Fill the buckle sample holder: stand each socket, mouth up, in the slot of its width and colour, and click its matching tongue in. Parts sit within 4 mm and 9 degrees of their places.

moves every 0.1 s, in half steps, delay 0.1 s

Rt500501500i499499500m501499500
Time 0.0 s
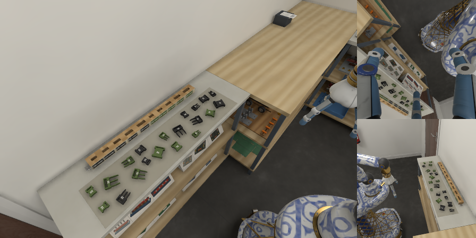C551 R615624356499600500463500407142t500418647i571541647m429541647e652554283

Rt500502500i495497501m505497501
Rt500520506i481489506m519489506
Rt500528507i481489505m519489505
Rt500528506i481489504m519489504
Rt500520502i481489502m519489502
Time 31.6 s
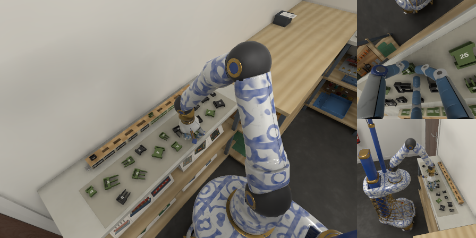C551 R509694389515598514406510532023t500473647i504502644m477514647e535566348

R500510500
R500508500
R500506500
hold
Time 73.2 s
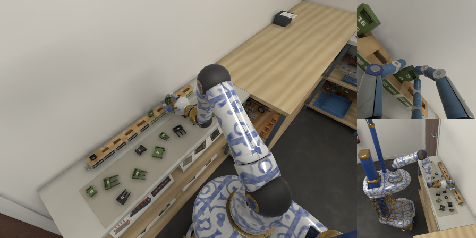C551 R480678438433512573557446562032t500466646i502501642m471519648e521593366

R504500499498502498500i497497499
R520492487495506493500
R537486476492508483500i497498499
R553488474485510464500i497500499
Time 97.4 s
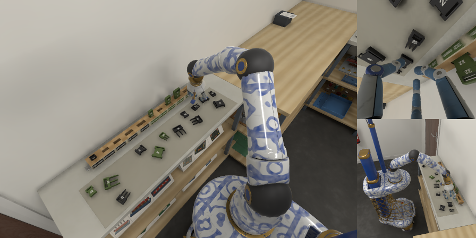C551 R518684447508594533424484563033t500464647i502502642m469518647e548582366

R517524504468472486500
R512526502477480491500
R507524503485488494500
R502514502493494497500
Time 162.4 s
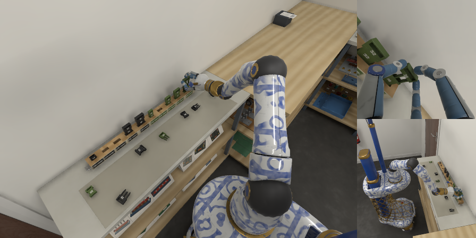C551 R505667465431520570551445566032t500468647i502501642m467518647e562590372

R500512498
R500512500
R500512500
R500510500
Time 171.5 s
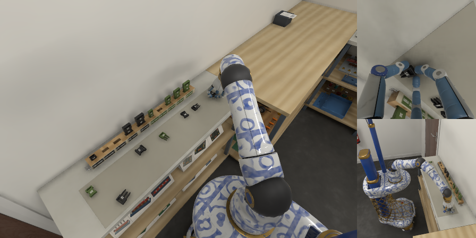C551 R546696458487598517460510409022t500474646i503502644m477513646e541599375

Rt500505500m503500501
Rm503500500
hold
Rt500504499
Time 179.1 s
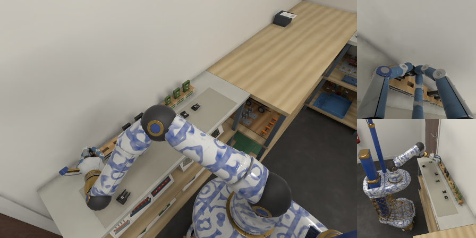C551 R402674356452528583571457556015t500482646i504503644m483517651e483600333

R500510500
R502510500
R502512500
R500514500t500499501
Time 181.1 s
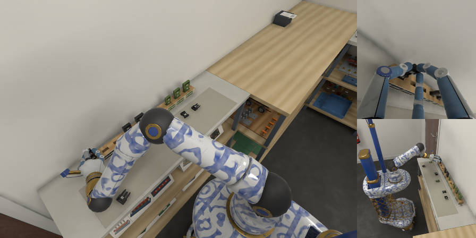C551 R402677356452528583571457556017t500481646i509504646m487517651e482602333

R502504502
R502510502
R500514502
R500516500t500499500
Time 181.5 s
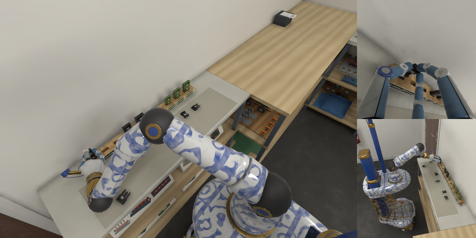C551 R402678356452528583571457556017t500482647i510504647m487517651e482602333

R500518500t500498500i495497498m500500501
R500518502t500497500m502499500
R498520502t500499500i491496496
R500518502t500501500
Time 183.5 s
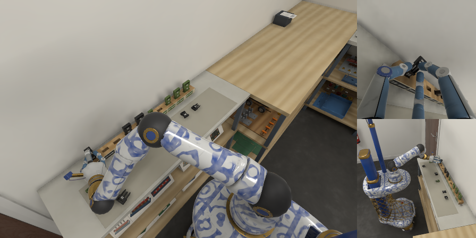C551 R402683356452528583571457556019t500481647i513506648m490516651e481606333

hold
hold
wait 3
R502500498
hold
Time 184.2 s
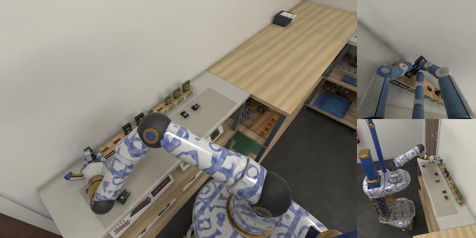C551 R402683356452528583571457556019t500481647i513506648m490516651e480606333

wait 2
R500498500
R500492500
R500488502
R498488502
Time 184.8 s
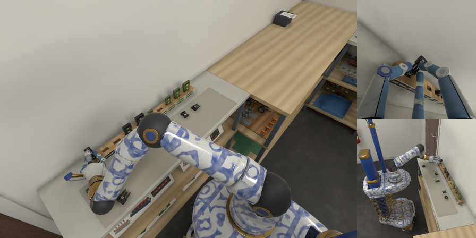C551 R402682356452528583571457556019t500481647i513506648m490516651e481605333

R498490500
R500498500
R502508500
R500512500
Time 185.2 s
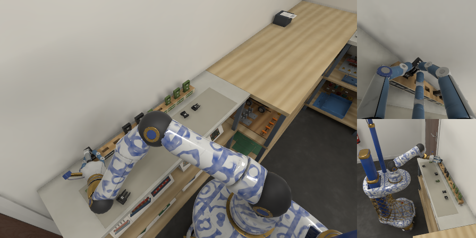C551 R402681356452528583571457556019t500481647i513506648m490516651e481605333

R500510500
R500506500
R500504500
R500504500
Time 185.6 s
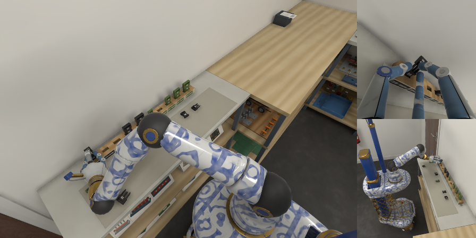C551 R402683356452528583571457556019t500481647i513506648m490516651e480606332

hold
hold
hold
hold
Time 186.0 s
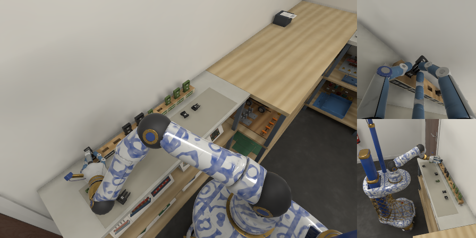C551 R402684356452528583571457556019t500481647i513506648m490516651e480607332

R500496500
R500490500
R502488502
R502486502500500498500
R500488500
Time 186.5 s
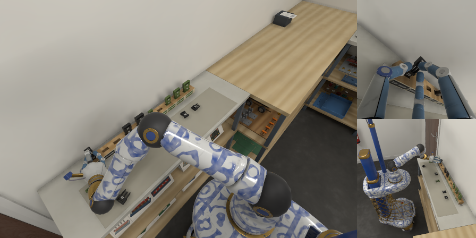C551 R402682356452528583571457556019t500481647i513506648m490516651e481605332

R498496500
R500506500
R500512500
R502512500
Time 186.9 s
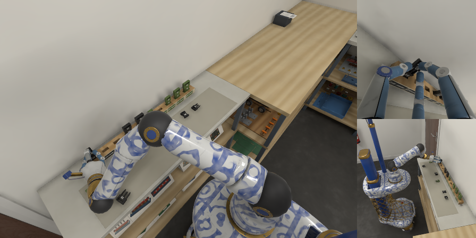C551 R402682356452528583571456556019t500481647i513506648m490516651e481605332

R500510500
R500506500
R500506500i496498499
R500506502i495497498
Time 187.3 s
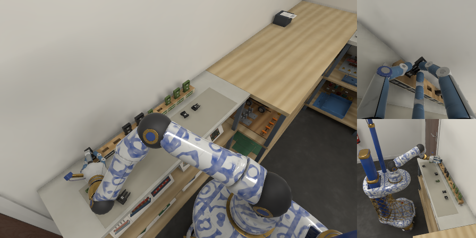C551 R402683356452528583571456556020t500481647i515507648m490516651e480606332

Ri493497497
hold
Ri494497498
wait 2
R500500502
R500498502
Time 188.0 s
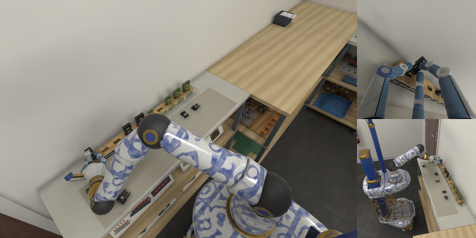C551 R402684356452528583571456555020t500481647i515507649m490516651e480606332

R500498502
R500498500
R500496500
R500494500
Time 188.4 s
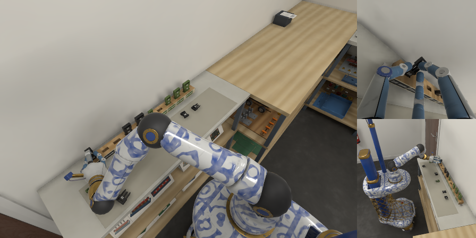C551 R402683356452528583571456556019t500481647i513506648m490516651e480606332

R500494500i496498498
R500494500i496498498
hold
hold
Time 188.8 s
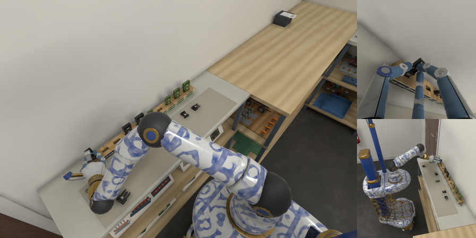C551 R402682356452528583571456556015t500481647i509503646m490516651e481605332

hold
R507496495
R511490490498498500500
R508486497495492495500
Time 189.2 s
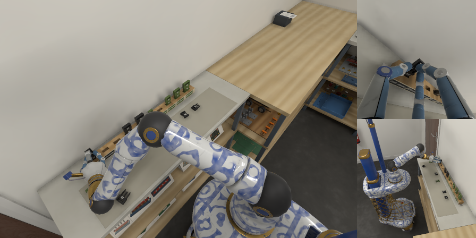C551 R403681355452528583571456556015t500481647i508503646m490516651e481603332

R503484506492484487500
R499480510490478483500
R499478508488476484500
R499480508488476484500e545456532
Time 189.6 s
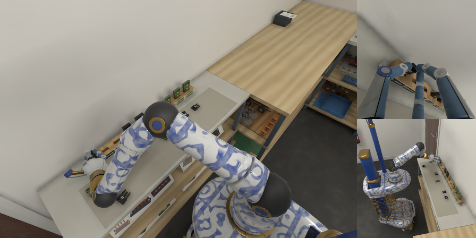C551 R403678356445538575559455566015t500481647i507503646m490516651e488594337

R499480510488478484500
R498480512488478484500
R497480508488478486500
R499488506493486491500
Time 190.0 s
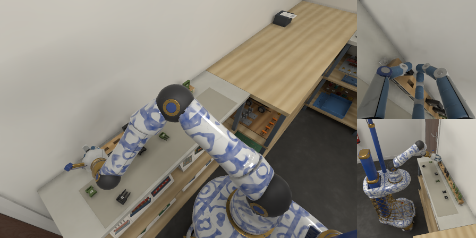C551 R402674357439550561542455579015t500481647i507503646m490516651e497586342

R500496502497494496500
hold
hold
Rt500496499i496499498m494497500
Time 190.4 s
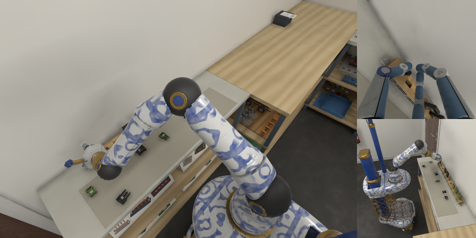C551 R402673358438553557537456582015t500481647i507503646m490516651e498585342

hold
Rt500495500m494497500
Rt500495501m495498500
Rm495499500
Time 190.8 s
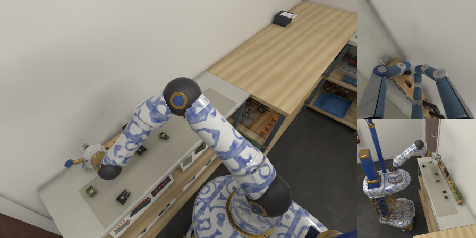C551 R402673358438553557537456582017t500475646i504502644m483512651e498585342

Rt500498500
Rm497501500
Rm497501500
Rm497501499
Rm497501499
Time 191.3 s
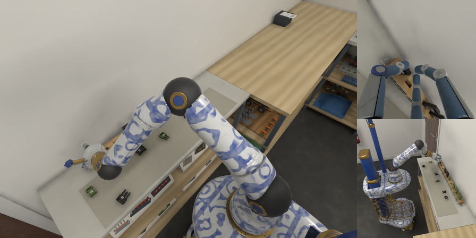C551 R402673358438553557537456582021t500473646i504502644m478512651e498585342

Rm497502499
hold
Rm497502499
R502504500505500507500
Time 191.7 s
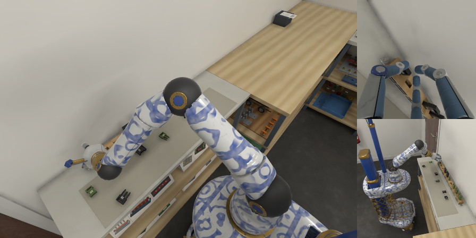C551 R402673358438553557537456582023t500473646i504502644m475514650e498585342

R502510498510502515500
R501514496513502518500m500500499
R501514496513502520500
R502514498513502520500m501499499
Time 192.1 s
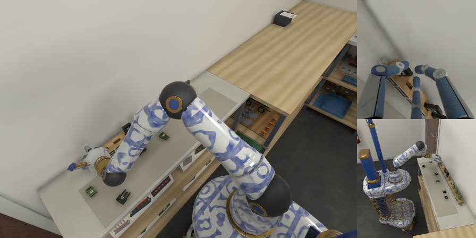C551 R402675357433541562544454577024t500473646i504502644m475515649e495590343

R502514498513502520500m502499499
R502514498515502518500m502499499
R502512498510502513500m502499499
R500510498
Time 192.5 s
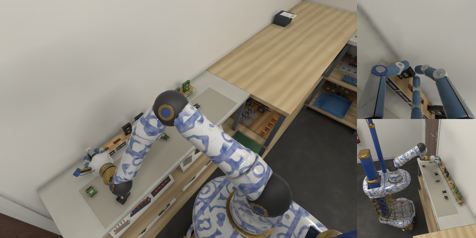C551 R402678357430527566550453573022t500473646i504502644m476514647e490597342

R500506500
R500502500
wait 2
Rt500504501m504498500
hold
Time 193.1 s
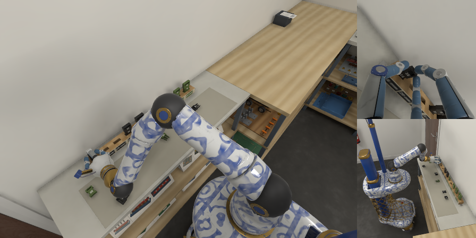C551 R402679357430526566551453572022t500474646i504502644m477513647e490598342

Rt500505500
Rt500505499m504498499
Rt500507499m504497499
hold
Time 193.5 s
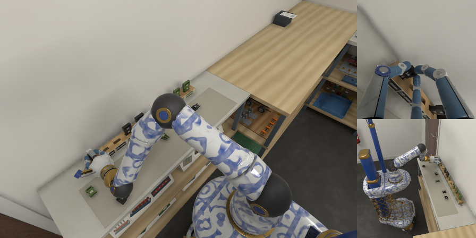C551 R402679357430526566551453572017t500478647i504502644m480512647e490598342

Rt500507499m503495499
Rt500507498m503494499
Rt500507497m503492498
Rt500504497
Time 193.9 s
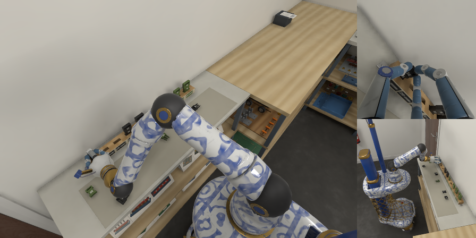C551 R402679357430526566551453572015t500482647i504502644m479513648e490598342

hold
hold
hold
hold
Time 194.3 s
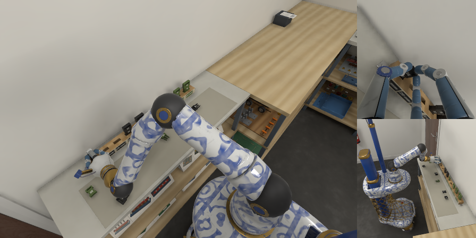C551 R402679357430526566551453572016t500481646i504502644m479512648e490598342

R500498502502502498500
R500498502502504498500
hold
R500502500
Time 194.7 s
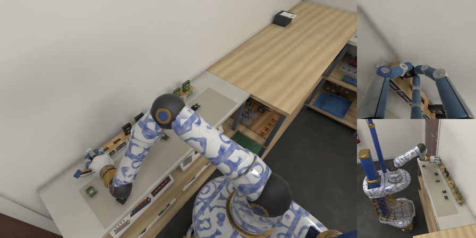C551 R402679357431527568551452571016t500481646i504502644m478512648e489598342

R500504500
R500506500
R500508500
R500508502
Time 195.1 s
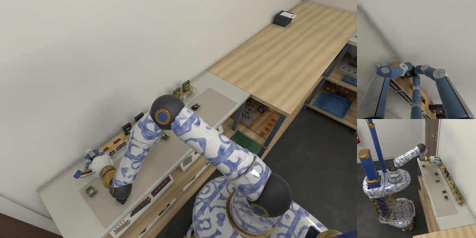C551 R402680357431526568552452571015t500481646i504502644m479512648e489599342

R500508502
R500508502
R500508500
R502510502
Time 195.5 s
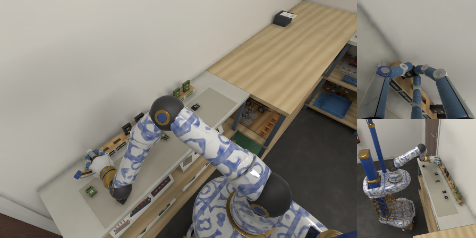C551 R402680357431526568552452571015t500481646i504502644m481513648e488600342

R500500502
Rt500499501
hold
hold
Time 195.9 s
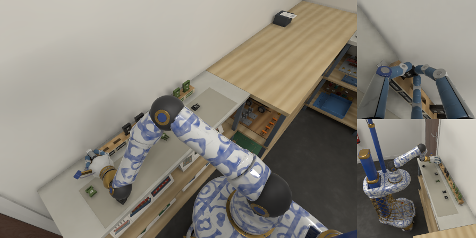C551 R402680357431526568552452571016t500480647i504502644m481512648e489599342

Rt500502500
Rt500504499
Rt500506498
R502502502
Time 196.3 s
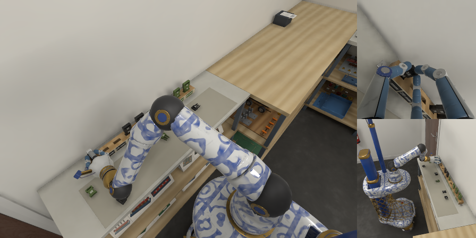C551 R402680357431526568552452571015t500479648i504502644m481512648e489599342

hold
hold
R500500500
hold
hold
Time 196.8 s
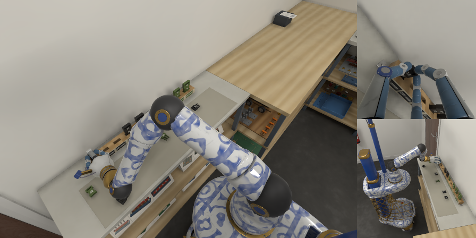C551 R402680357431526568552452571015t500480647i504502644m480512648e489599342

Rt500496499i498499499m496502500
Rm497502500
Rm497501499
Rt500495500i499500499m497501500
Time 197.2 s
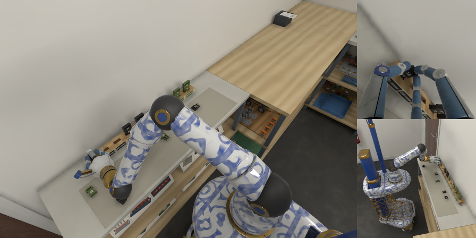C551 R402680357431527568552452571019t500477647i503502644m478513648e489599342

Rt500494500i498500498m499501500
Rt500495501
Ri498499498
hold
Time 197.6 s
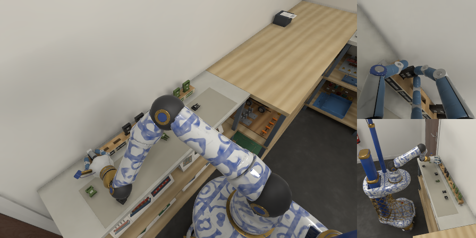C551 R402680357431527568552452571024t500470647i502502642m477514647e489599342

Ri498499499
Ri499499500
Ri498499500
Ri498498500
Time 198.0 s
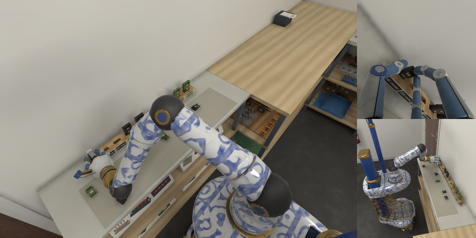C551 R402680357431527568552452571024t500470647i502501643m477514647e489599342

hold
R509496491503494493500
R519488477508484485500i498499499
R524486468516472473500i498500498
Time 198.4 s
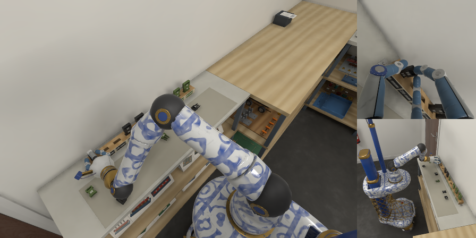C551 R404679356430528566548449572023t500470647i502500643m477514647e489598342

R521490465526460458500t500501500i500501499
R515496465535452448500i501501500
R511498466539450446500t500501499i502501501m499500499
R509500466541448446500
